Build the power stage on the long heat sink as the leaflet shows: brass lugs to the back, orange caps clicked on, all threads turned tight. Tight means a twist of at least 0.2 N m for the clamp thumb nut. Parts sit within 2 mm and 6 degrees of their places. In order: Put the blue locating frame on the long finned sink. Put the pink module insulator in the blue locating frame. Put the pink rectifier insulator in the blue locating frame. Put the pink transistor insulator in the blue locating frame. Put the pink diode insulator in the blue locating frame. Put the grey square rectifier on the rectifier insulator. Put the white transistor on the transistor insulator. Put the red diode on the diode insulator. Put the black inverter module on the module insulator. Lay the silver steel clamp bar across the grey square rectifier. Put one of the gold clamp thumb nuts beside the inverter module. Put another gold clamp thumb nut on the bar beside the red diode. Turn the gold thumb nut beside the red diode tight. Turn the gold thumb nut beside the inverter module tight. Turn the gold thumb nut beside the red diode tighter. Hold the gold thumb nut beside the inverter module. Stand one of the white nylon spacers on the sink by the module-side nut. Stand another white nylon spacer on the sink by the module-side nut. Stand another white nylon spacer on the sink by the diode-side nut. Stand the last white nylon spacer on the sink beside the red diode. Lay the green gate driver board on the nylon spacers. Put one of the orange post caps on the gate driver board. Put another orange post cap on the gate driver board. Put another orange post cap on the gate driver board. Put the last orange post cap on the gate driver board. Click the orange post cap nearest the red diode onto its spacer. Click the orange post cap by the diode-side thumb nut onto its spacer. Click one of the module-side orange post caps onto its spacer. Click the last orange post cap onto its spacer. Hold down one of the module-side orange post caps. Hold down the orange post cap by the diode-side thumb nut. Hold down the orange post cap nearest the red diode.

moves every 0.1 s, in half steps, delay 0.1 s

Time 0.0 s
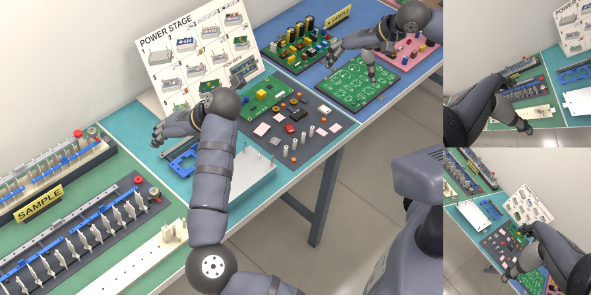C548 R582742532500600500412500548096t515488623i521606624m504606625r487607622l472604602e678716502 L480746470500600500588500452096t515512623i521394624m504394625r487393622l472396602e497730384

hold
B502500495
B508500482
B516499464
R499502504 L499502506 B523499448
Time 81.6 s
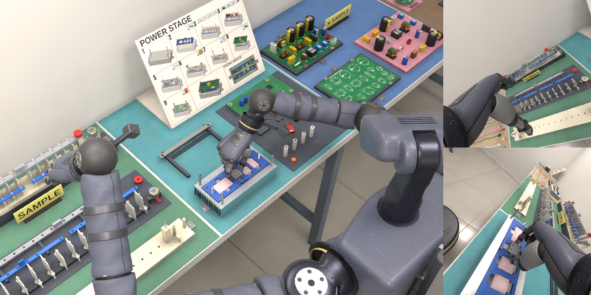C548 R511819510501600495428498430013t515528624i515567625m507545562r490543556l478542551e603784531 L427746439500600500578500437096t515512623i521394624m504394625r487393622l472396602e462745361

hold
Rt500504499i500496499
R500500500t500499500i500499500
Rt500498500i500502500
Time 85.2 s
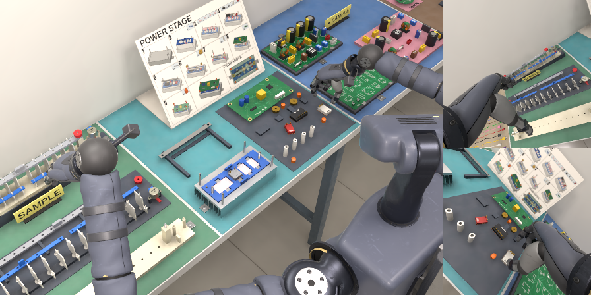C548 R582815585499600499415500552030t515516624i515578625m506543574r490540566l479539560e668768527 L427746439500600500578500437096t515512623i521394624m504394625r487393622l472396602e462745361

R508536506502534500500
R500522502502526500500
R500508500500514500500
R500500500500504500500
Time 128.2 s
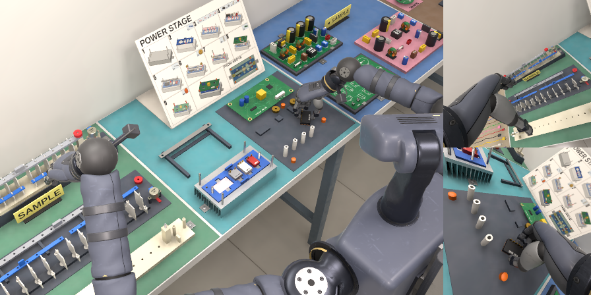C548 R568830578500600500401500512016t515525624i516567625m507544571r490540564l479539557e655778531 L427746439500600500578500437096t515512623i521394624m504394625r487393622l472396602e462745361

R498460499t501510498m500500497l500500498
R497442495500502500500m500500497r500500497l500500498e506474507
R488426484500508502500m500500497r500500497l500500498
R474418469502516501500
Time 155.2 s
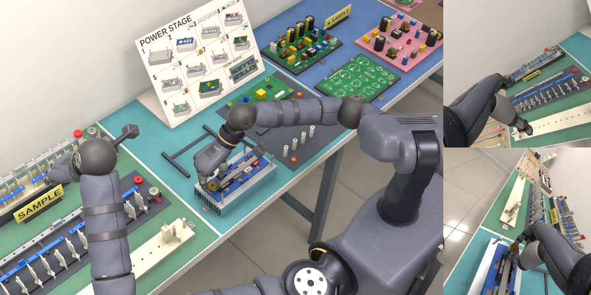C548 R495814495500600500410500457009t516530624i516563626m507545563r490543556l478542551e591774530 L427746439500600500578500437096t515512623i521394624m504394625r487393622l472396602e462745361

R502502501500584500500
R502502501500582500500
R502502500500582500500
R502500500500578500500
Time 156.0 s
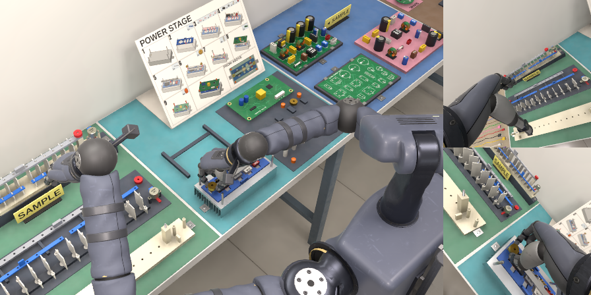C548 R495814495500600500410500544009t516530624i516563626m507545563r490543556l478542551e586776526 L427746439500600500578500437096t515512623i521394624m504394625r487393622l472396602e462745361

Rt501512497i501487496
Rt500504499i500496499
Rt500499500i500501500
Rt500498500i500502500
Rt500497500i500503500
Rt500496500i500504500
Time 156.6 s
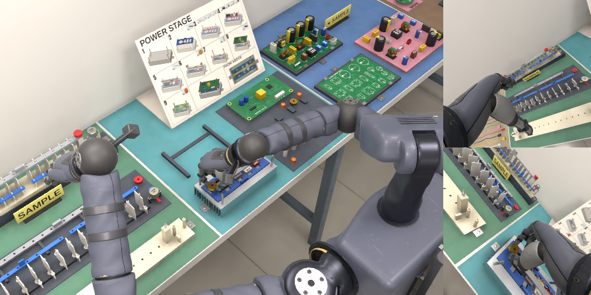C548 R495814495500600500410500544013t516527624i516566626m507545563r490543556l478542551e586776526 L427746439500600500578500437096t515512623i521394624m504394625r487393622l472396602e462745361

Rt500494500i500507500m500499505r500500503l501498502
Rt500496500m500499506r500499504l500499503
Rt499498500m500500506r500498507l501498506
Rt499499500i499500499m499500506r500499504
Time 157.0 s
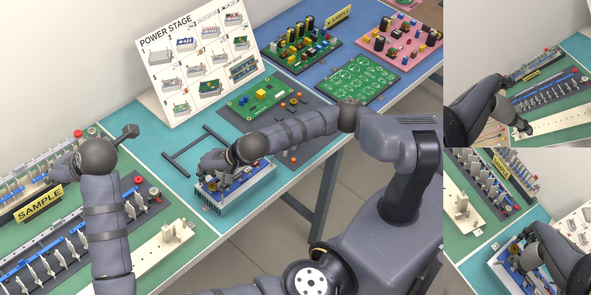C548 R495814495500600500410500544021t516522624i516572626m507544569r490541560l478540555e586776526 L427746439500600500578500437096t515512623i521394624m504394625r487393622l472396602e462745361

R500498500m499499505r500501503l500500503
R500486500r500500502l500500502
R503472503m500500502l500500502e499480506
R512464518
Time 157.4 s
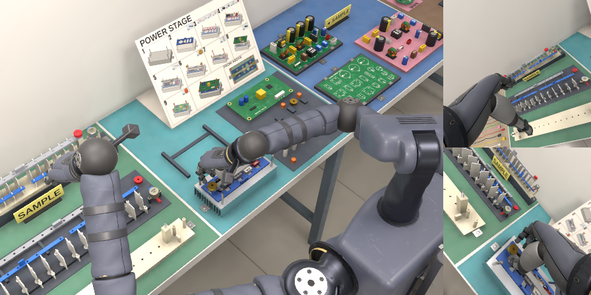C548 R495812496500600500410500544021t515522624i515572625m506543573r490541564l478540558e586776526 L427746439500600500578500437096t515512623i521394624m504394625r487393622l472396602e462745361

R526466539r500499501
R542478564500498500500r500499501
R553490584500496500500r500499501
R559498591498496500500r500500501
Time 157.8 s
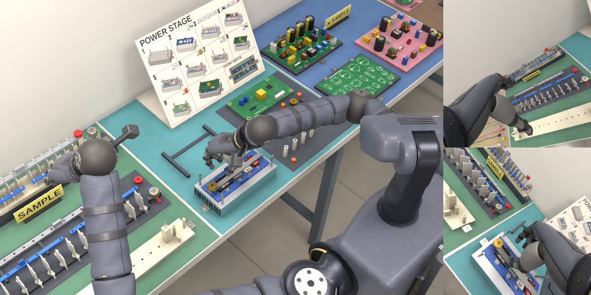C548 R503806508500600500410500543021t515522624i515572625m506544574r490540565l479540559e597772533 L427746439500600500578500437096t515512623i521394624m504394625r487393622l472396602e462745361

R559500593500496500500e589490530
R559502591500494500500
R559500591500494500500
R559500593500496500500
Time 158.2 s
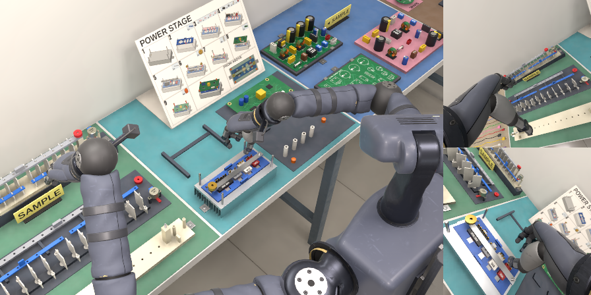C548 R514806525500600500408500540021t515522624i515572625m506544574r490540566l479540559e611771537 L427746439500600500578500437096t515512623i521394624m504394625r487393622l472396602e462745361

R559500593500496500500
R559500593500494500500
R557498593500494500500
R559500591500496500500e555486499
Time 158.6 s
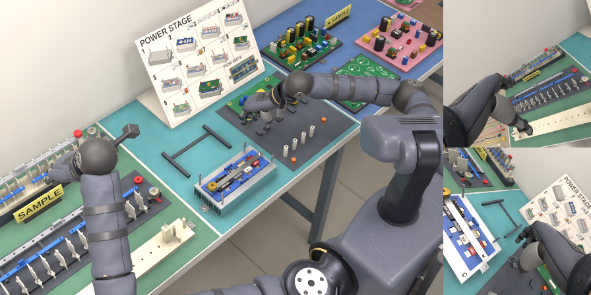C548 R528806547500600500407500536021t515522624i515572625m506544574r490540566l479540559e631769539 L427746439500600500578500437096t515512623i521394624m504394625r487393622l472396602e462745361

R559500591500496500500e551484498
R559500591500494500500
R559500591500494500500
R559500591500496500500
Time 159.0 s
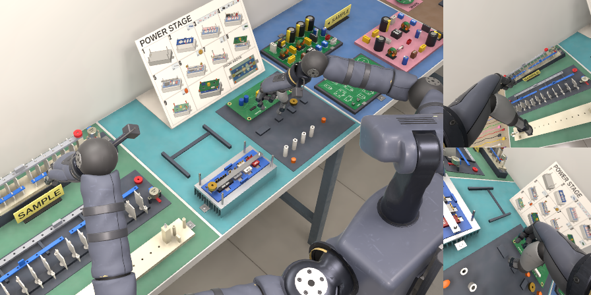C548 R541806567499600500405500532021t515522624i515572625m506544574r490540566l479540559e640767538 L427746439500600500578500437096t515512623i521394624m504394625r487393622l472396602e462745361

R559502593502496500500
R557510591502494500500
R556518587500494500500
R549536577
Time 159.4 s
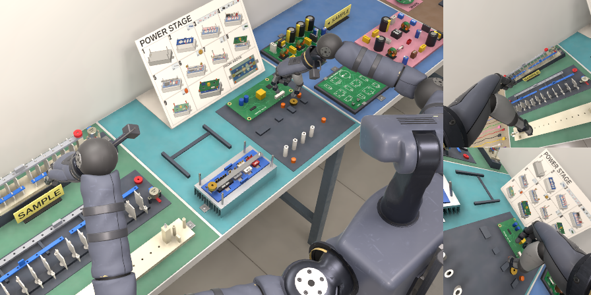C548 R553808586499600500404500529021t515522624i515572625m506544574r490540566l479540559e642768537 L427746439500600500578500437096t515512623i521394624m504394625r487393622l472396602e462745361

R540552562502498500500
R526560541
R514556523
R507546511e494510499
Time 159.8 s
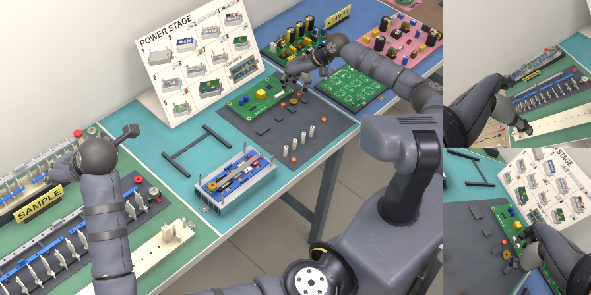C548 R559819596499600500404499528021t515522624i515572625m506544574r490540566l479540559e640772537 L427746439500600500578500437096t515512623i521394624m504394625r487393622l472396602e462745361

R503532503
R500514500500500500500
hold
hold
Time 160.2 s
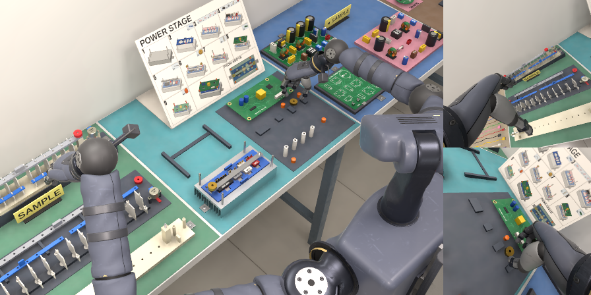C548 R559824596500600500404500528021t515522624i515572625m506544574r490540566l479540559e640772537 L427746439500600500578500437096t515512623i521394624m504394625r487393622l472396602e462745361

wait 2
R500510500
R501522498
R501526498
R500520498
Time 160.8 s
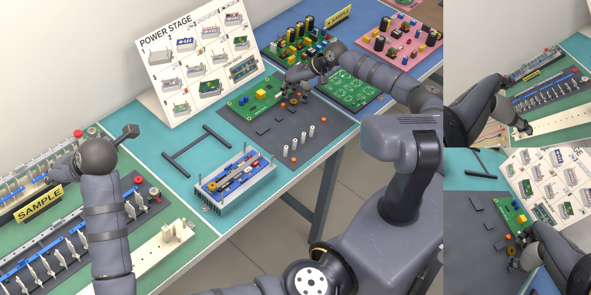C548 R560827596500600500404500528021t515522624i515572625m506544574r490540566l479540559e640774536 L427746439500600500578500437096t515512623i521394624m504394625r487393622l472396602e462745361

R500514500
R500510500
hold
hold
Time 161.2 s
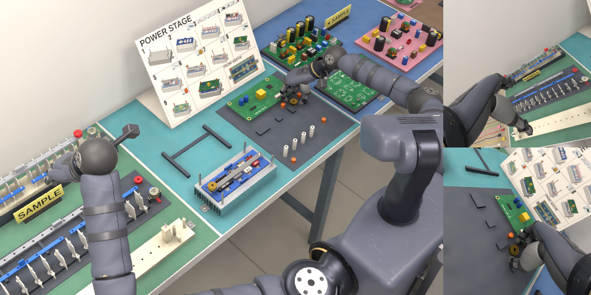C548 R560830596500600500404500528021t515522624i515572625m506544574r490540566l479540559e639775536 L427746439500600500578500437096t515512623i521394624m504394625r487393622l472396602e462745361

hold
Rt500504500i500497500
hold
Rt500504500
Rt500503500i500497500
Rt500503500
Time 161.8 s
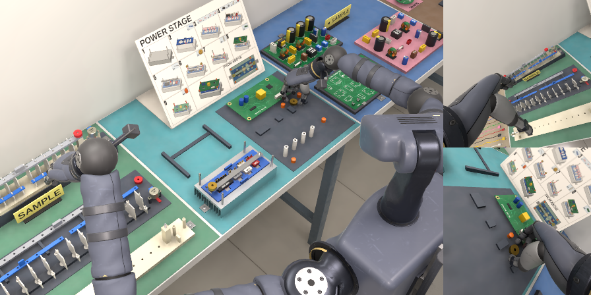C548 R560830596500600500404500528016t515526624i515569625m506544574r490540566l479540559e639775536 L427746439500600500578500437096t515512623i521394624m504394625r487393622l472396602e462745361

Rt500503500i500497500
Rt500503500i500497500
Rt500503500i500497500
Rt500499500i500501500
Rt500505499i500495499m500500499r500500499
Rt501512497i501489497m500500497r500500497l500500498
Rt501517495i502484495
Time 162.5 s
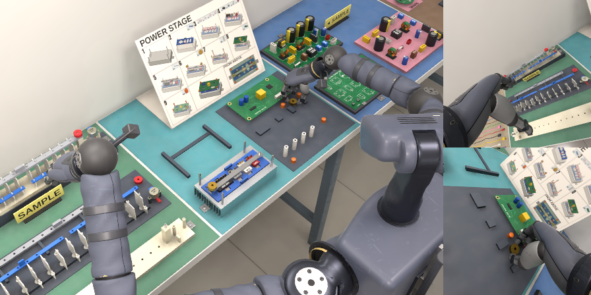C548 R560830596500600500404500528011t515529624i515566625m506544573r490540565l479540559e639775536 L427746439500600500578500437096t515512623i521394624m504394625r487393622l472396602e462745361

R500492498500496500500m500500497r500500497l501500497
R500478498500488500500i502485495m500500497r500500497
R499458496500478500500i502485496m500500497l501501498
R496440493500470500500t500512497i502487497m500500497r500500497l500500498
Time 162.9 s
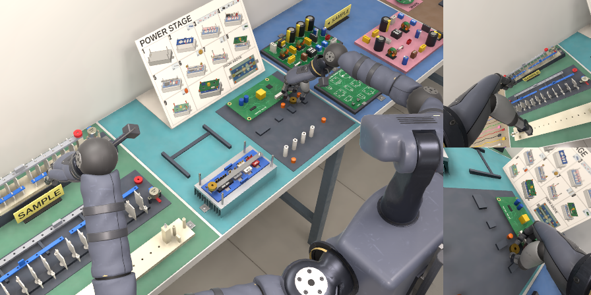C548 R560827596500600500402500522009t516531624i515565625m506544569r490540562l479540556e639774536 L427746439500600500578500437096t515512623i521394624m504394625r487393622l472396602e462745361

R488428476500468500500t500507498i501492498m500500497l500500498
R478422452500466500500t500505499i501494499m500500497r500500497l500500498
R469432429500466500500m500500497l500501498
R460454413500466500500r499501498l500501498e503486503
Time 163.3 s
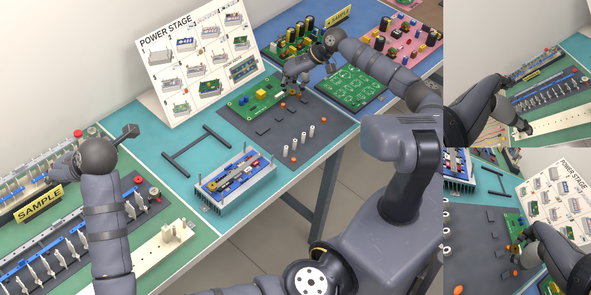C548 R555810586500600500400500495010t515530624i515566625m506544565r491540558l479540553e637769538 L427746439500600500578500437096t515512623i521394624m504394625r487393622l472396602e462745361

R456478404500466498500t500508498i501492498m500501498e497492503
R455492400500466498500t500510497i501490497r500501499l500501499
R453498398498466500500t500511497i502489497r500501499l500501499
R454500396498466500500t500512497i502489497
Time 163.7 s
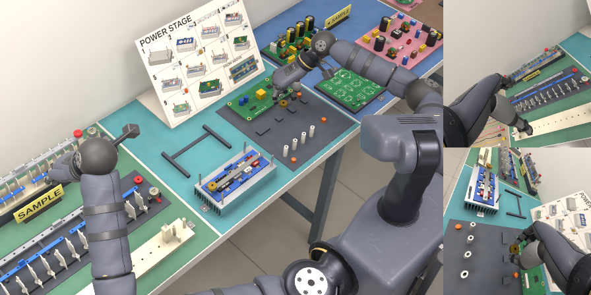C548 R546807565500600501405500470010t515530624i515565625m506545563r490541557l478542552e636769538 L427746439500600500578500437096t515512623i521394624m504394625r487393622l472396602e462745361

R452500396498464500500r500502499
R453500398498464500500t500507498i501493498
R456500402500466500500e461506501
R457500407500466500500e461500501
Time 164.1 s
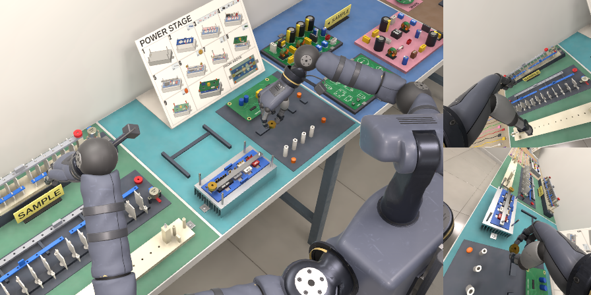C548 R536808544500600501415500447010t515530624i515566625m506545563r490543556l478542551e629772538 L427746439500600500578500437096t515512623i521394624m504394625r487393622l472396602e462745361

R461498417500466500500
R469500429498466500500
R478504450498466500500
R486512468498466500500
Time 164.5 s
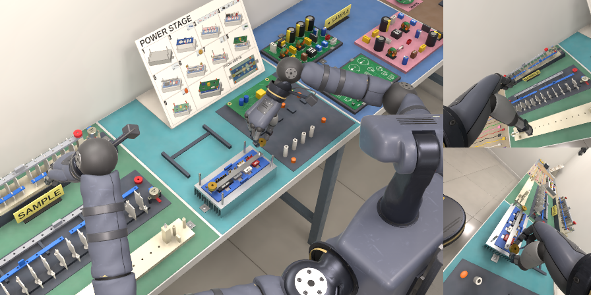C548 R529808530500600500429500429010t515530624i515566625m506545563r490543556l478542551e622772538 L427746439500600500578500437096t515512623i521394624m504394625r487393622l472396602e462745361

R492512483500474500500
R497506495500486500500
hold
hold
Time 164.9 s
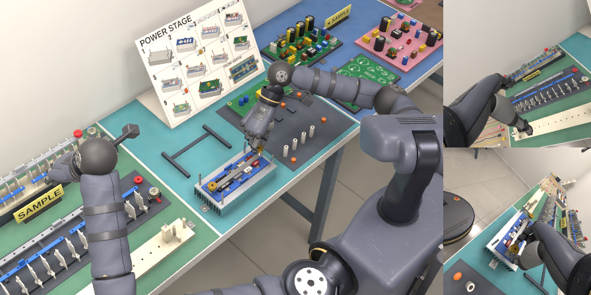C548 R528809527500600500441500419010t515530624i515566625m506545563r490543556l478542551e616773537 L427746439500600500578500437096t515512623i521394624m504394625r487393622l472396602e462745361

R504504501
R507510504
hold
R502504501
